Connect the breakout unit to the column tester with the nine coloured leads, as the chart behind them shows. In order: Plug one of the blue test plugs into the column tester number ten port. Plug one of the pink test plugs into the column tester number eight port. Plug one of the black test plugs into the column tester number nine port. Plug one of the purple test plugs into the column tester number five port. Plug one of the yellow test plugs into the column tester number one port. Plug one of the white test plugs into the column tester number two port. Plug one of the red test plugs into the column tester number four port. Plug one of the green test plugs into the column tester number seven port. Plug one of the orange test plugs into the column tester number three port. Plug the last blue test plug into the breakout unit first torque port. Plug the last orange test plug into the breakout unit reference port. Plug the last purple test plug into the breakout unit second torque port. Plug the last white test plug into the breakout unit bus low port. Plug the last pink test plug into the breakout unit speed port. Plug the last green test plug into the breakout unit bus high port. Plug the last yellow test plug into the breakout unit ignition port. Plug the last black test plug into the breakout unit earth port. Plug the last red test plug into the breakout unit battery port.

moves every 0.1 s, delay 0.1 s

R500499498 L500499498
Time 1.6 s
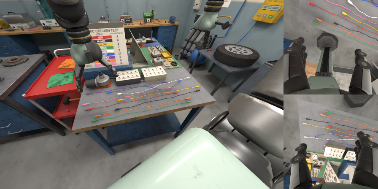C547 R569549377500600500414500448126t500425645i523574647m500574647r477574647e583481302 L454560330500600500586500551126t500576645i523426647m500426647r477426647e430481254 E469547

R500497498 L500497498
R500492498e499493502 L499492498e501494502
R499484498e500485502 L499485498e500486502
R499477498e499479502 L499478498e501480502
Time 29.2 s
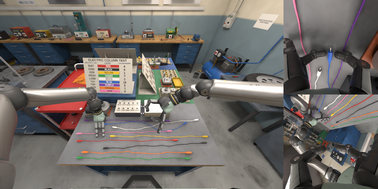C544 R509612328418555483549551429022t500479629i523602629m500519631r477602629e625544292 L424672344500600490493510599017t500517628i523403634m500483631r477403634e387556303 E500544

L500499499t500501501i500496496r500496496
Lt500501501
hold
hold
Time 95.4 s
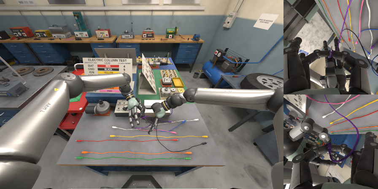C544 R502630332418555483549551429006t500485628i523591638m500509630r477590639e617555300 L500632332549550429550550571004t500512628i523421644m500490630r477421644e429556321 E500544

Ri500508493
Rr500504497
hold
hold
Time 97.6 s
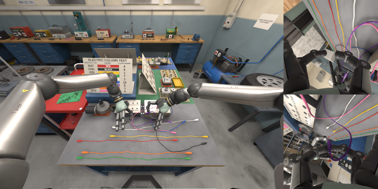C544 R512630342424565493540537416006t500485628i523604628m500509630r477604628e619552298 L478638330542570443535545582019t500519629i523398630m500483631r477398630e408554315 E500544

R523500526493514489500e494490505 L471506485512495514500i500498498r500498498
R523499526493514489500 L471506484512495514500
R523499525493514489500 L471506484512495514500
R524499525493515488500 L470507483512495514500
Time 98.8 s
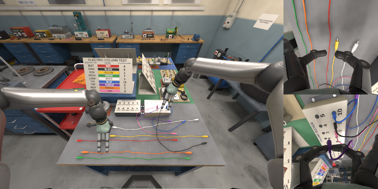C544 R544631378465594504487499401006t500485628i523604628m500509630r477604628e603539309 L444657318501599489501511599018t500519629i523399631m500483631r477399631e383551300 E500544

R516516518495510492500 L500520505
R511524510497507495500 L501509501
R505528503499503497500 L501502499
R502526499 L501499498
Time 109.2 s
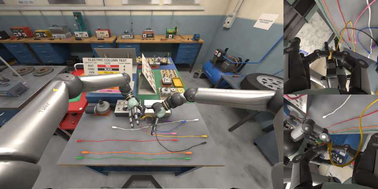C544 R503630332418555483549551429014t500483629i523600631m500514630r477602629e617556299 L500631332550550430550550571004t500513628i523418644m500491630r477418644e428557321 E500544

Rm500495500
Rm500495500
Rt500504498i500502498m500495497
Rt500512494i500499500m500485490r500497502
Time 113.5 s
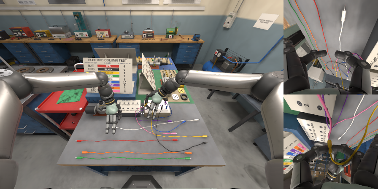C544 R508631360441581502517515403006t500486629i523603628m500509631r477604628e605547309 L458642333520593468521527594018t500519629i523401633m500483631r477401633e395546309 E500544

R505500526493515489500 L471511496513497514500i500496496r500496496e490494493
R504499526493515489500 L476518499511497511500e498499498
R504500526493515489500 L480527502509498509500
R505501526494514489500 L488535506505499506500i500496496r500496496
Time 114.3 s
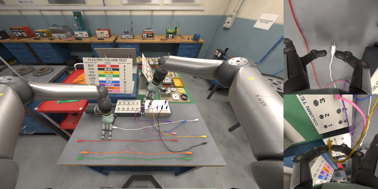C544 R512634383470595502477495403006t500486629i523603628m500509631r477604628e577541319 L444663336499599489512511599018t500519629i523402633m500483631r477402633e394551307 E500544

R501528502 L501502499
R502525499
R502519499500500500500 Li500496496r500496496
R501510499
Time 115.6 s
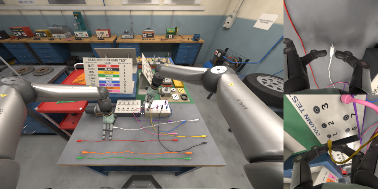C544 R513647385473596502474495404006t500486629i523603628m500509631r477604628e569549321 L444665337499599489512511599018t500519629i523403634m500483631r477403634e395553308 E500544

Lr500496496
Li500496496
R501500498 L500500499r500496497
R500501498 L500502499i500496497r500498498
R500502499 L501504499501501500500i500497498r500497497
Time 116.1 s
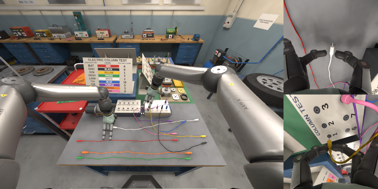C544 R513646385473596502474495404006t500486629i523603628m500509631r477604628e569549321 L444665337499599489512511599018t500519629i523401632m500483631r477400632e395553308 E500544

R500502499 L501505499i500497497
L501505499
R500501498 L501505499500501501500i500498498
R500502498 L501505499
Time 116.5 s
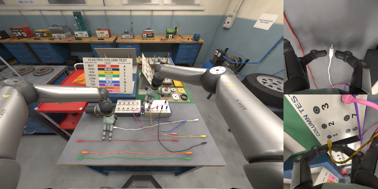C544 R513648385473596502474495404006t500486629i523603628m500509631r477604628e569550321 L444667337499599490513510599018t500519629i523400631m500483631r477398629e395554308 E500544

R501502498 L500505499
R501502498 L500505499
R501502498 L500505499
R500502498 L501504499
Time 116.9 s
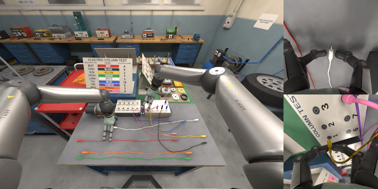C544 R513649385473596502474495404006t500486629i523603628m500509631r477604628e569551321 L444670337498599490514510598018t500519629i523399631m500483631r477397629e396556309 E500544

R500503498
R501505498 L501500498
R501506499
R501507499
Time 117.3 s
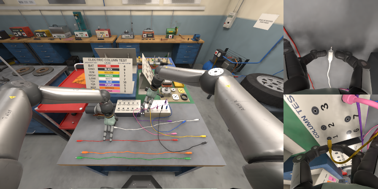C544 R513650385473596502474495404006t500486629i523603628m500509631r477604628e568552322 L444671337498599490514510598018t500518629i523399631m500483631r477397629e396557309 E500544

R501507499
R502508498
R501510498
R501511498
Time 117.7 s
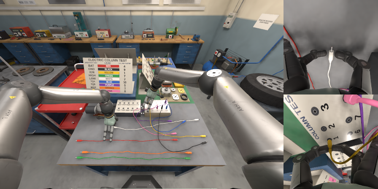C544 R513652385473596502474495404006t500486628i523603628m500510631r477604628e568553322 L444671337498599490514510599018t500518629i523399631m500483631r477397629e396557310 E500544

R501499499
hold
R500496499
Lt500502502
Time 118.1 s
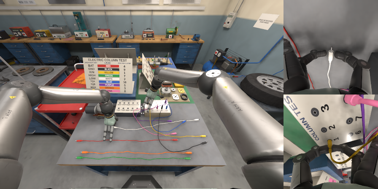C544 R513652385473596502474494404006t500486629i523603628m500509631r477604628e567553322 L444671337498599490514510598017t500517628i523399631m500483631r477397629e396557309 E500544

hold
hold
R501501498 Lt500502502
R501506498
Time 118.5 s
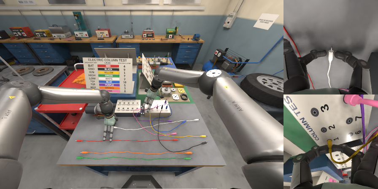C544 R513652385473596502474495404006t500486629i523603628m500509632r477604628e567553321 L444671337498599490514510598017t500518629i523399631m500483631r477397629e396556309 E500544

R501509498
R501511498 Lt500502501
R501506498
R501499498
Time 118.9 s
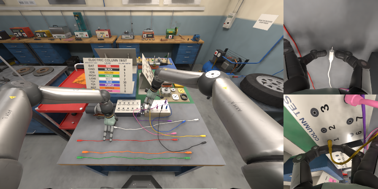C544 R513653386473596503474495404006t500486628i523603628m500510631r477604628e567554323 L444671338498599490514510599018t500519630i523399631m500483631r477397629e396557310 E500544

R501498498
Lt500502501
hold
hold
R501499498500501500500t500499500i500499501m500504499r500499501 Lt500498501i500499499m500504500
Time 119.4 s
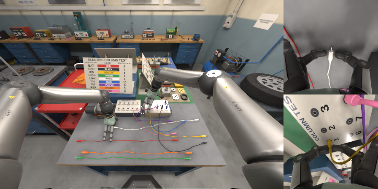C544 R513653385473596502474495404006t500486629i523603628m500509631r477604628e568553322 L444671337498599490514510598018t500518629i523399630m500483631r477397629e396556309 E500544

Rt500495501m500509499 L500499499500501500500t500496501m500505500
Rt500491502m500513499 Lt500496500m500505500
R500499498t500491501m500511499 Lt500496500i500498498m500505500
R500498498t500496500m500504500 Lt500496500m500505500
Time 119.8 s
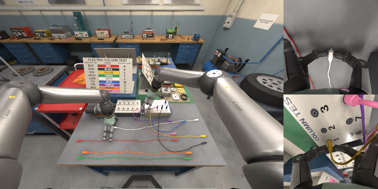C544 R513653385473596502473495404016t500482629i523603629m500516630r477603629e568553322 L444671337498599490515510598011t500516629i523400631m500487631r477397629e396556309 E500544

R500496498m500499500 Lt500501500m500501499
R495496500 L501500499t500495496i500499499m500511493r500503503
R489495501t500501500 L501499499t500488491i500502502m500521484r500506505
R488487499501499501500 L501495499t500484488i500505504m500525480r500506505
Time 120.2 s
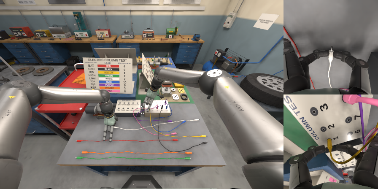C544 R512651385473596502473495404024t500478629i523603629m500520630r477603629e567553322 L444671337498599490515510598007t500514629i523400632m500490630r477398629e396556309 E500544

R490476495502497503500 L500489499499500499500i500507505r500506505
R494464488503494505500 L500479499498500498500t500483490i500507505m500526481r500506505
R498458481504492506500 L501470499497501497500i500507505r500507505
R501462474505489508500 L505463499496501496500i500507504r500507505
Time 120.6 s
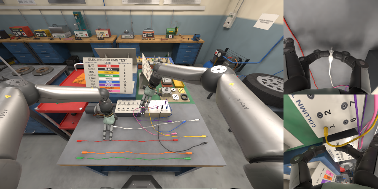C544 R507642383469595503478496403023t500479629i523603629m500519630r477603629e571548321 L444667337500599488515512598005t500513628i523407637m500491630r477405635e395554308 E500544

R502470469506487509500 L509460498494501494500t500484489i500506504m500526479
R503480468506486510500 L516465498492502492500r500505503
R503485468506486511500e539500485 L522472498490502491500i500504502r500503502
R504489468506486511500e539500483 L528480498489502490500i500502501
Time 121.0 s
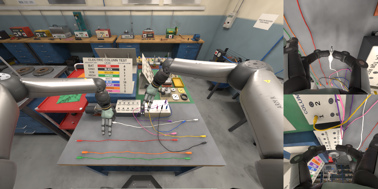C544 R507629372457590505496504400023t500479629i523603629m500519630r477603629e590542316 L448651337508598480518518597004t500513628i523414642m500491631r477412640e393548307 E500544

R505488468507486511500e535503482 L531486497489502490500r500502501
R505488467507486510500 L532489496490502489500i500502501r500501500
R504487467506486510500 L531489496490502489500
R503487467506485511500 L531489496490502489500r500502501
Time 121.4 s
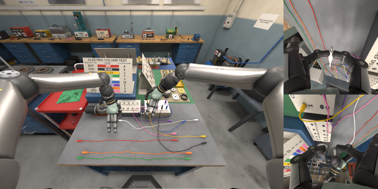C544 R508624358443582504514515402023t500479629i523603629m500519630r477603629e606543308 L461644335522591465524530592004t500513628i523417643m500491631r477415642e398548310 E500544

R503488468506486511500 L530489497490502490500r500504502
R503488468506486510500 L530489497490502490500
R503488468506486510500 L531490496489502489500
R503488468507486510500 L531490496489502489500i500501500r500503501
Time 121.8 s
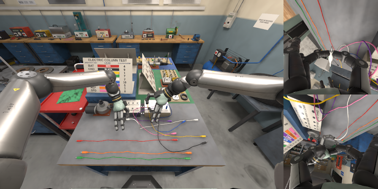C544 R509619346432573499529526408023t500479629i523603629m500519630r477603629e617546299 L473640335533582452531538587004t500513628i523418644m500491631r477417643e407551315 E500544

R502488468507486511500 L530490496490502489500
R502488469506486510500e515504485 L530490496490502490500
R501491471506487510500e511502488 L530490496490502490500i500503501r500502501e533503509
R498498480505489508500e504505495 L527491496491502490500e532503507
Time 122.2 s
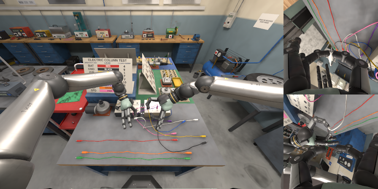C544 R510612331422561490543542421023t500479629i523603629m500519630r477603629e625548291 L488635333544565438542547578004t500513628i523420644m500491631r477421644e418554319 E500544

R495508489503492506500e499507504 L523492496492502491500
R490520500502495503500e490510513 L516495497494501494500
R487528509 L509496498497500496500
R486529512 L503498498
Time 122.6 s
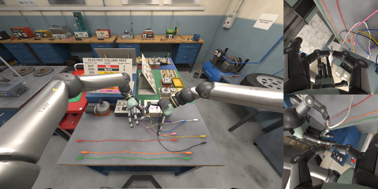C544 R508616326418555483548551429023t500479629i523603629m500519630r477603629e625551291 L499632332549552430549550571004t500513628i523422645m500491631r477422645e429556321 E500544

R488525511
R491519508 L499499498500500500500
R494513505
R497507502
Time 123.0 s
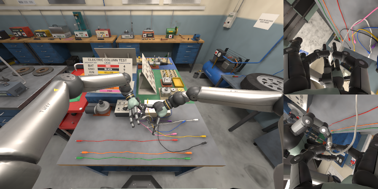C544 R504627331418555483549551429023t500479629i523603629m500519630r477603629e619556297 L500631332550550429550550571004t500513628i523422645m500491631r477422645e430557321 E500544

hold
hold
hold
hold
L499499497
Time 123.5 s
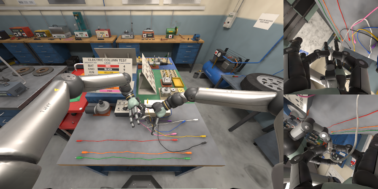C544 R503629332418555483549551429023t500479629i523603629m500519630r477603629e618557299 L500631332550550429550550571004t500513628i523422645m500491631r477422645e430557321 E500544

R498500499 L498499497
hold
hold
R499499499 L499499498
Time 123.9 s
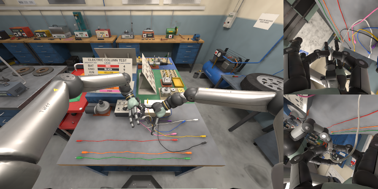C544 R503629332418555483549551429023t500479629i523603629m500519630r477603629e618557299 L500631332550550429550550571004t500513628i523422645m500491631r477422645e429557321 E500544

hold
Rt500501500m500499501
R501499499t500504500m500496501
R502500498
Rt500504500m500495500
Rt500504500m500495500
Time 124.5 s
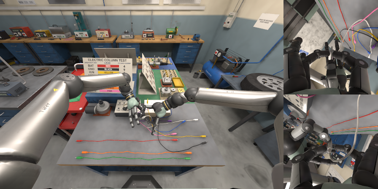C544 R503629332418555483549551429017t500482629i523603629m500516631r477603629e618557298 L500631332550550429550550571004t500513628i523422645m500491631r477422645e429557321 E500544

Rt500501500m500495500
Rt500498500m500495500
Rt500498499m500494499 L499499498
Rm500494499
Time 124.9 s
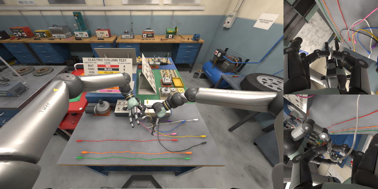C544 R503629332418555483549551429010t500483630i523603629m500511631r477603629e618557298 L500631332550550429550550571004t500513628i523422645m500491631r477422645e429557321 E500544

R499499499500500501500t500504498m500495497
Rt500510495i500497503m500488491r500497503
R499499499500500500500t500515492i500493506m500482486r500493506
Ri500492506m500481486r500492506
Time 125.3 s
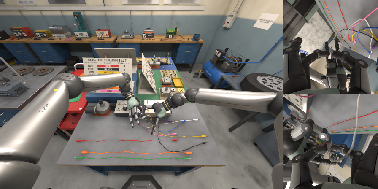C544 R503629332418554483548551429007t500484628i523601631m500508630r477601631e618557298 L500631332550550429550550571004t500513628i523422645m500491631r477422645e429557321 E500544

Rt500514492i500493506m500479485r500493506
Rt500512493i500494505m500481487r500494505
R500499499t500509496i500493504m500486491r500493504
Rt500508496
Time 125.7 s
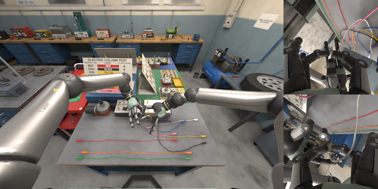C544 R503629332418554483548551429006t500485629i523593637m500508631r477593637e618557298 L500631332550550429550550571004t500513628i523422645m500491631r477422645e429556321 E500544

Ri500498502m500486491
Rr500502499
hold
hold
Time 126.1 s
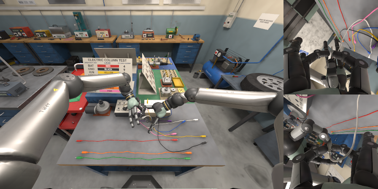C544 R503629332418554483548551429006t500485629i523587641m500508631r477585643e618557298 L500631332550550429550550571004t500513628i523422645m500491631r477422645e429556321 E500544

Ri500498501
hold
hold
R499499499499501500500i500497501
hold
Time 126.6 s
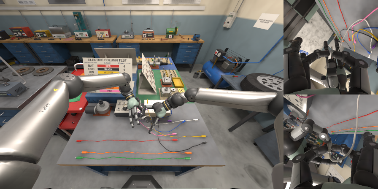C544 R503629332418554483548551429006t500485629i523586642m500508631r477588641e618557298 L500631332550550429550550571004t500513628i523422645m500491631r477422645e429557321 E500544

Ri500497502
Ri500495502
hold
Ri500498501
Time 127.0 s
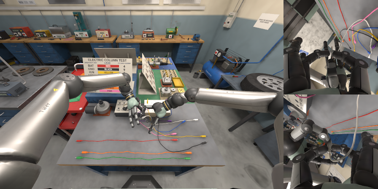C544 R503629332418554483548550428006t500485629i523581644m500508631r477588641e618557298 L500631332550550429550550571004t500513628i523422645m500491631r477422645e429556321 E500544

Ri500507496r500506495
Ri500517490
Ri500517489r500506495
Ri500516488r500507495
Ri500511491
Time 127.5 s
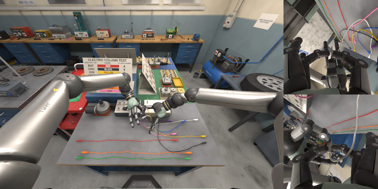C544 R503629332418554483548550428006t500485629i523593637m500508631r477590639e618557298 L500631332550550429550550571004t500513628i523422645m500491631r477422645e429556321 E500544

hold
Rr500506495
Rr500506495
hold
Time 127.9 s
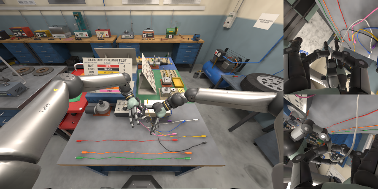C544 R503629332418554483548550428006t500485629i523604628m500508631r477597635e618557298 L500631332550550429550550571004t500513628i523422645m500491631r477422645e429556321 E500544

hold
Lt500492495m500515490
Lt500500501m500501500
Lt500501500m500500501
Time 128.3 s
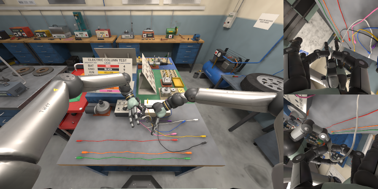C544 R503629332418554483548550428006t500485629i523604628m500508631r477601631e618557298 L500631332550550429550550571005t500513628i523422645m500491631r477422645e429556321 E500544

Lm500499500
Lt500501499
L499500498t500501499m500499499
L493502500t500505500i500498499m500495500r500498499
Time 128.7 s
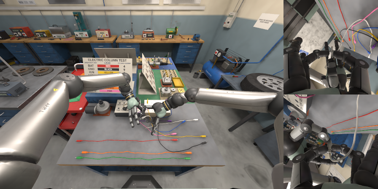C544 R503629332418554483548550428006t500485629i523604628m500508631r477601630e618557298 L500631332550550429550550571008t500514629i523422645m500489631r477422645e429556321 E500544

L485504503t500507500i500488494m500492499r500487493
R501499502499502498500 L471506505502500501500t500505501i500486492m500494500r500484491
R502499507498504496500 L459507504504499504500t500501500i500486492m500497500r500484490
R504499514496508494500 L451507497506497507500i500487491r500487491
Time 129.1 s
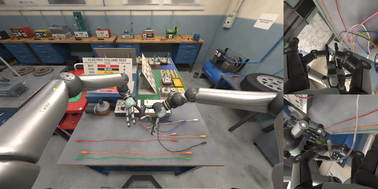C544 R503629332418555484547550427006t500485629i523604628m500508631r477601630e618557298 L493633334550551430550549571019t500520629i523413640m500483630r477412640e427555321 E500544

R506500519495511492500 L449505488508496509500i500489492m500501500r500491493
R507499522494513490500 L447505483509496511500i500493494r500494495
R508499524493514489500 L447504483509496511500
R509500525493514489500 L449504483509496511500r500497497
